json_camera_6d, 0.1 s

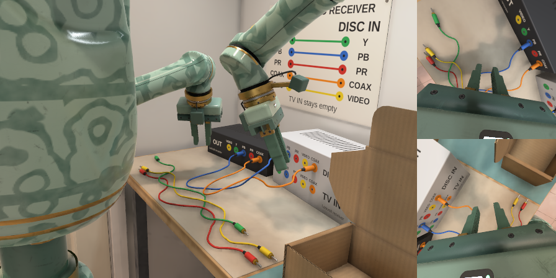R 142 42 714, 36 92 14, -32 26 -91, 32. L -17 2 1004, 5 82 57, 99 5 -16, 22. Base. Camera 384, 1 -96 -28
{"right": {"position": [0.142, 0.042, 0.714], "rotation": [0.876, -0.284, -0.390, -0.322, 0.260, -0.911], "gripper": 0.032}, "left": {"position": [-0.017, 0.002, 1.004], "rotation": [0.157, -0.571, 0.806, 0.986, 0.047, -0.158], "gripper": 0.022}, "base": [0.000, 0.000, 0.000]}

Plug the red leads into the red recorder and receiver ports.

{"right": {"position": [0.117, 0.079, 0.690], "rotation": [0.782, -0.215, -0.584, -0.545, 0.218, -0.810], "gripper": 0.032}, "left": {"position": [-0.071, 0.016, 1.006], "rotation": [-0.094, -0.579, 0.810, 0.994, -0.017, 0.104], "gripper": 0.022}, "base": [0.000, 0.000, 0.000]}
